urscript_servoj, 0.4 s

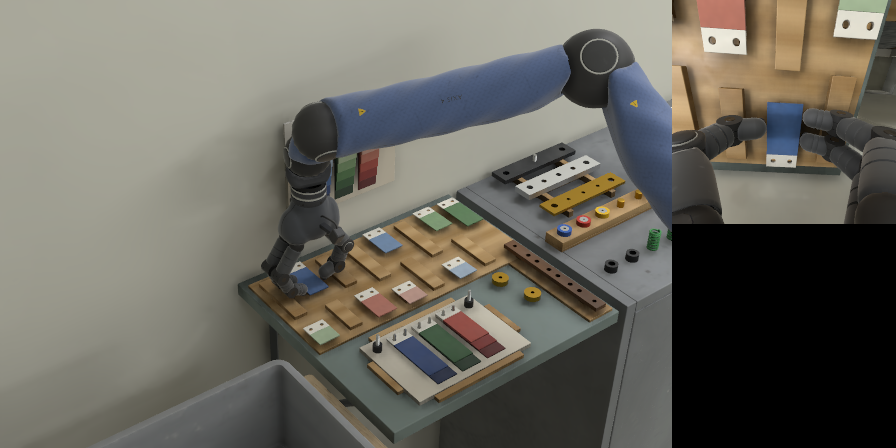R joints 126 7 -123 80 -70 40 76, 855 34 18, 0 0 -100, 12 99 0, 38, tips 0 -31 159, 15 30 160, -15 30 160. Torso joints 430. Base. Camera -318 1038 1225, 61 -55 -57, -67 -74 0
servoj([2.1970, 0.1237, -2.1447, 1.3885, -1.2148, 0.6936, 1.3253])
rq_move(191)
set_thumb([0.000, -0.031, 0.159])
set_index([0.015, 0.030, 0.160])
set_middle([-0.015, 0.030, 0.160])
set_torso([0.430])
set_base([0.000, 0.000, 0.0000])

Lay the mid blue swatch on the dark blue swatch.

servoj([2.1944, 0.1240, -2.1430, 1.3911, -1.2135, 0.6897, 1.3281])
rq_move(208)
set_thumb([0.000, -0.025, 0.159])
set_index([0.015, 0.025, 0.160])
set_middle([-0.015, 0.025, 0.160])
set_base([0.000, 0.000, -0.0002])
